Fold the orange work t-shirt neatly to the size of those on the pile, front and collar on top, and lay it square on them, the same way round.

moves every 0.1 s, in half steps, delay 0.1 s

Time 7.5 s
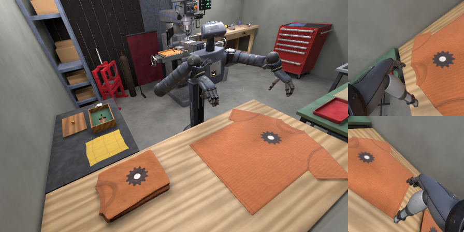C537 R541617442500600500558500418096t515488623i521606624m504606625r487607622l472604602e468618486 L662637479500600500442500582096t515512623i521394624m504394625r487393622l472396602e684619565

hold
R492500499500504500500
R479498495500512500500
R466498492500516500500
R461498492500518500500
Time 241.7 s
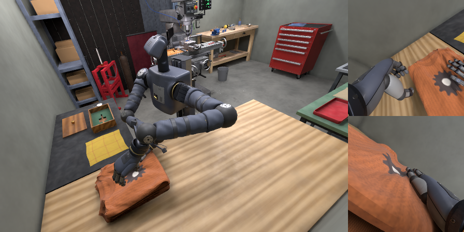C537 R428693390459586469431449449030t555604574i527644597m505653602r483645598l460623585e404657471 L443637343494599511587500549044t515483624i521424625m504423625r488423621l473421609e543597374

R500512500e508516506
R500514500e509516508
R500512500e509514508
R499514501e508516509
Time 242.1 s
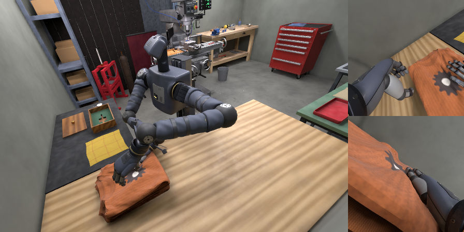C537 R428696390459586469431449449030t555604574i527644597m505653602r483645598l460623585e406661474 L443637343494599510587500549044t515483624i521424625m504423625r488423621l473421609e543597374

R499516501e508516509
R499516501e508514506
R500500500500500500500
hold
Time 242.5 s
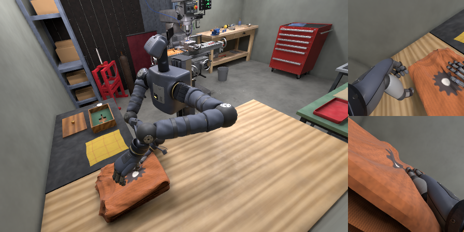C537 R428697390460586469431449449030t555604574i527644596m505654601r483645597l460623585e407663475 L443637343494599510587500549044t515483624i521424625m504423625r488423621l473421609e543597374

R497504500t499500500m499499501
Rt498501500 L500500500
Rt497501500
Rt497501500
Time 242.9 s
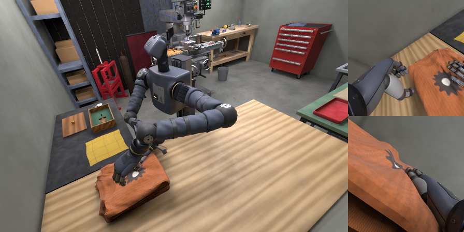C537 R428696390460586469431449449029t554604574i527644596m504653602r483645597l460623585e407663475 L443637343494599510587500549044t515483624i521424625m504423625r488423621l473421609e544597374

hold
R497502500
R499496501t499501500
R499492501m500500501e503504503
R497492500t500500501e507508505
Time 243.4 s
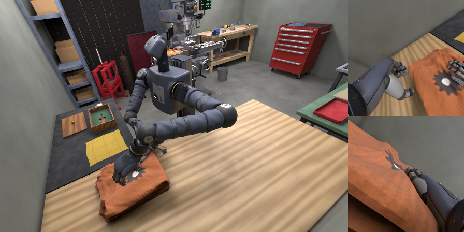C537 R428695390460586469431449449028t551605574i527644596m504653602r483645597l460623585e407663475 L443637343494599510587500549044t515483624i521424625m504423625r488423621l473421609e544597374

R499488501500500503500t500499500m501500500e507508505
R499480501e505506503
R500476500500500500500t501499500m500500499e503502500
R500476500t502500500
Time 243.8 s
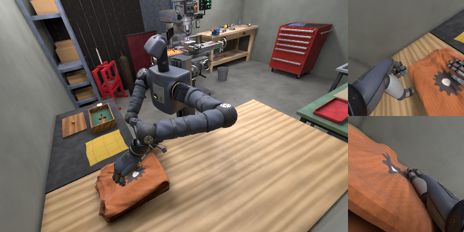C537 R428692390459586469432448449028t551605574i527644596m505651605r483645597l460623585e408664476 L443637343494599511587500549044t515483624i521424625m504423625r488423621l473421609e544597374

R500476500t504500500m500499500
R500476500t502500500m500499500
R500476500t502499500m500504495
R500476500
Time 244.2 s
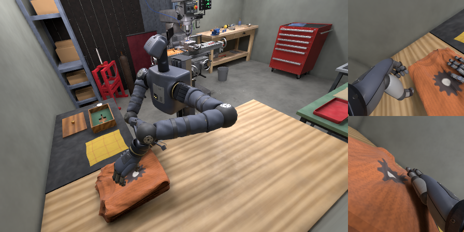C537 R428686390459586469431449449026t555604574i527644596m504648609r483645597l460623585e407663475 L443637343494599511587500549044t515483624i521424625m504423625r488423621l473421609e544597374

R500476500
R500476500
R500476500
R500476500m500499500
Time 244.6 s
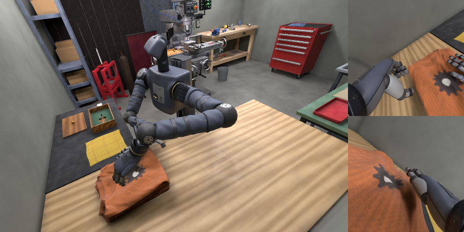C537 R428682390459586469431449449028t556604574i527644596m504650606r483645597l460623585e407662474 L443637343494599511587500549044t515483624i521424625m504423625r488423621l473421609e544597374

R500480500m500503496
hold
hold
hold
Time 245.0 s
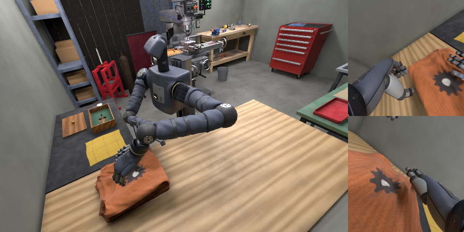C537 R428678390459586469431449449028t556604574i527644596m504650606r483645597l460623585e407661473 L443637343494599511587500549044t515483624i521424625m504423625r488423621l473421609e544597374

Re489484491
Rm500499500e476458479
R500498500m500503496e472438471
Re473430470
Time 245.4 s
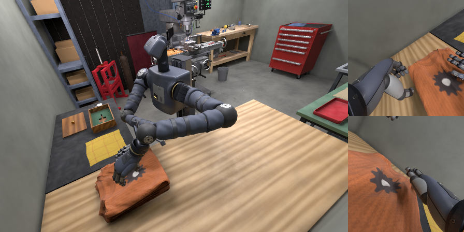C537 R428678390459586469432448449027t556604574i527644596m504648608r483645597l460623585e403653469 L443637343494599510587500549044t515483624i521424625m504423625r488423621l473421609e544597374

Re479430470
Re486428472
Re492424473
Re500426473
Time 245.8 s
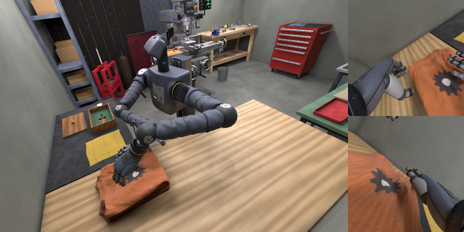C537 R428678390459585469432448449028t556604574i527644596m504650606r483645597l460623585e399637463 L443637343494599510587500549044t515483624i521424625m504423625r488423621l473421609e544597374

Re503424476
R499484501e508432479
R499466501e499446490
R501456501e495462497
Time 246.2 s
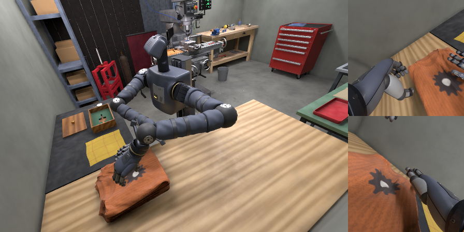C537 R428676390458585469431448449028t556604574i527644596m504650606r483645597l460623585e400625460 L443637343494599511587500549044t515483624i521424625m504423625r488423621l473421609e544597374

R501454501
R496452504502502493500
R490452506507504483500
R487452509508504479500
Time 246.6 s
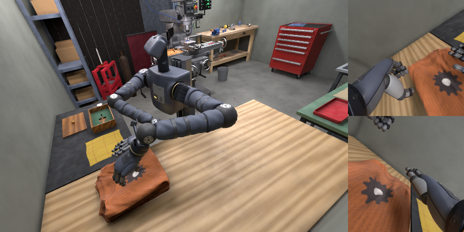C537 R427665391463589472428454449028t556604574i527644596m504650606r483645597l460623585e396617460 L443637343494599511587500549044t515483624i521424625m504423625r488423621l473421609e544597374

R487452512508504479500e469476517
R487452512510504478500
R488450511508504476500
R487452509508504476500e474478515
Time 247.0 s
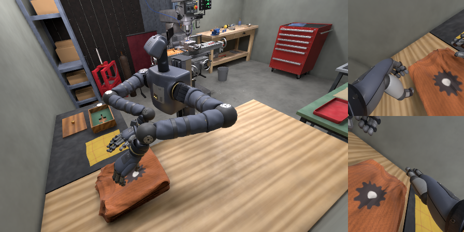C537 R425656393477595478421468448028t556604574i527644596m504650606r483645597l460623585e391614463 L443637343494599511587500549044t515483624i521424625m504423625r488423621l473421609e544597374

R485452510508504479500e478460517
R485452510508504479500e481450517
R488452511508504476500e482450519
R488452511508504476500e479456521
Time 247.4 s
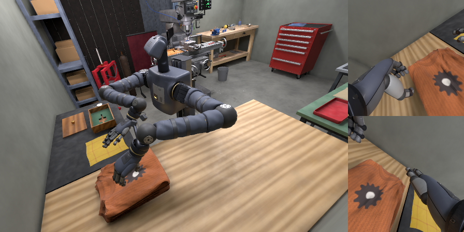C537 R423644396495599485415488450028t556604574i527644596m504650606r483645597l460623585e385604468 L443638343494599511587500549044t515483624i521424625m504423625r488423621l473421609e544598374

R487452512507504478500e482454522
R490468509505502485500e488468516
hold
R500498500
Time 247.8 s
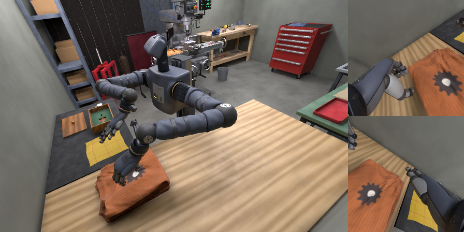C537 R421637398506599489413500451028t556604574i527644596m504650606r483645597l460623585e382597471 L443637343494599510587500549044t515483624i521424625m504423625r488423621l473421609e544597374

hold
R500500500 Lt500502500i500498500m500498500r500498500l500498500
Lt500510500i500489500m500490500r500490500l500490500
Lt500518500i500481500m500482500r500482500l500483497
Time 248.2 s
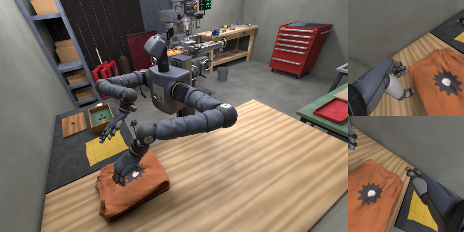C537 R421637398506599489413500451028t556604574i527644596m504650606r483645597l460623585e382597472 L443637343494599511587500549051t515486624i521420625m504420625r488420622l472417609e544597374

Lt500524500i500480501m500477500r500478500l500481494
Lt500520499i500481499m500481500r500480500l500485494
hold
hold
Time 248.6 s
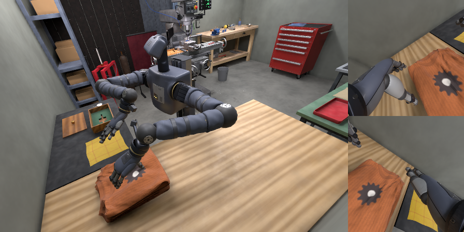C537 R421637398506599489413500451028t556604574i527644596m504650606r483645597l460623585e382597472 L443637343494599511587500549096t515511623i521396625m504395626r488394622l472397603e544597374

hold
Ll499498499
hold
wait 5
R502492506e501482504 L514498495
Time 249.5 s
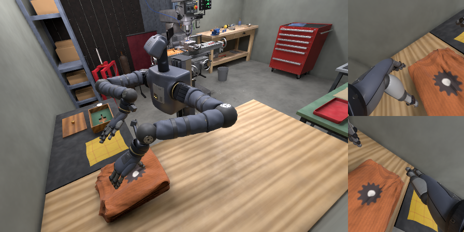C537 R421637398506599489413500451028t556604574i527644596m504650606r483645597l460623585e382597472 L443637343494599511587500549096t515512623i521396625m504394626r488393622l472395602e544597374

R505482514500498503500e501462510 L538498488499502501500
R507474520e499454514 L552496483497504503500
R510472520500498503500e500452516 L553496482
R507474520500498503500m500499500e502458514 L551498482500502503500
